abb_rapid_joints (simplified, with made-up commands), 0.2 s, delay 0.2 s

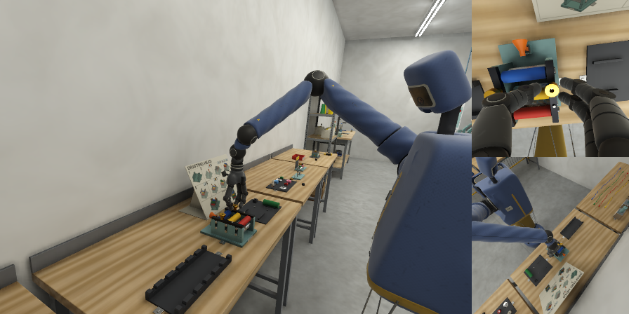R joints 127 6 -135 100 -45 29 -87, 763 32 980, 0 0 -100, -3 -100 0, 33, tips 0 -28 176, 15 27 178, -15 27 178. Torso joints 656. Base. Camera 124 909 1455, 58 -79 -21, -80 -60 5
MoveAbsJ [126.7,6.2,-135.3,100.4,-44.5,29.1,-87.0], v10, fine, tool0;
g_MoveTo 32.7;
Set_thumb [0.0,-28.4,176.4];
Set_index [15.2,26.8,178.4];
Set_middle [-15.2,26.8,178.4];
Set_torso [656.3];
Set_base [0.0,0.0,0.0];

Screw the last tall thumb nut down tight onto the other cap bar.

MoveAbsJ [131.2,1.7,-142.9,101.5,-33.9,31.5,-131.7], v200, fine, tool0;
g_MoveTo 33.0;
Set_thumb [0.0,-28.2,176.4];
Set_index [15.2,27.3,178.3];
Set_middle [-15.2,26.6,178.3];
